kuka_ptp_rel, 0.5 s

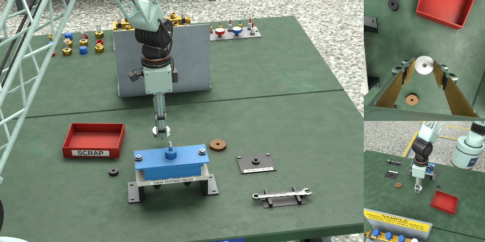R joints 72 45 102 0 32 -123, 275 -748 79, 0 -1 -100, 79 -62 1, 54. Torso joints 156. Base. Camera -879 233 1137, 60 -56 -57, -69 -72 -3

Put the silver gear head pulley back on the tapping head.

PTP_REL {A1 3.42, A2 -8.60, A3 6.40, A4 0.00, A5 2.18, A6 -3.42}
GRIP(44.0)
